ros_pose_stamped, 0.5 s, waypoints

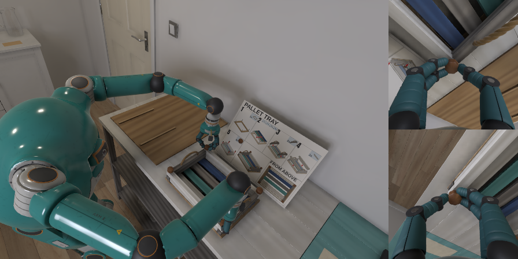R 599 -255 903, 0 -1 -100, 23 97 -1, 15, tips 0 -16 144, 12 14 146, -12 19 147. L 606 129 905, -1 1 -100, -97 22 1, 16, tips 0 16 145, 12 -17 146, -12 -16 146. Base. Camera 363 -626 1683, 17 74 -66, 99 -13 10
right_pose: {position: {x: 0.5991, y: -0.2554, z: 0.9032}, orientation: {x: -0.117, y: -0.993, z: 0.007, w: 0.001}}
right_gripper: {position: 0.0155}
right_thumb: {thumb_x: 0.0000, thumb_y: -0.0162, thumb_z: 0.1441}
right_index: {index_x: 0.0115, index_y: 0.0142, index_z: 0.1459}
right_middle: {middle_x: -0.0115, middle_y: 0.0186, middle_z: 0.1473}
left_pose: {position: {x: 0.6059, y: 0.1285, z: 0.9050}, orientation: {x: 0.623, y: -0.782, z: -0.005, w: 0.001}}
left_gripper: {position: 0.0157}
left_thumb: {thumb_x: 0.0000, thumb_y: 0.0159, thumb_z: 0.1447}
left_index: {index_x: 0.0115, index_y: -0.0173, index_z: 0.1464}
left_middle: {middle_x: -0.0115, middle_y: -0.0165, middle_z: 0.1461}
base: {forward: 0.0000, left: 0.0000, turn_left: 0.000}

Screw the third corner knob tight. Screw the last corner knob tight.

right_pose: {position: {x: 0.6008, y: -0.2576, z: 0.9032}, orientation: {x: -0.180, y: -0.984, z: 0.007, w: 0.003}}
right_gripper: {position: 0.0002}
right_thumb: {thumb_x: 0.0000, thumb_y: 0.0068, thumb_z: 0.1327}
right_index: {index_x: 0.0115, index_y: -0.0030, index_z: 0.1382}
right_middle: {middle_x: -0.0115, middle_y: -0.0058, middle_z: 0.1362}
left_pose: {position: {x: 0.6058, y: 0.1283, z: 0.9049}, orientation: {x: 0.621, y: -0.784, z: -0.005, w: 0.001}}
left_gripper: {position: 0.0007}
left_thumb: {thumb_x: 0.0000, thumb_y: -0.0080, thumb_z: 0.1327}
left_index: {index_x: 0.0115, index_y: 0.0037, index_z: 0.1377}
left_middle: {middle_x: -0.0115, middle_y: 0.0032, middle_z: 0.1373}
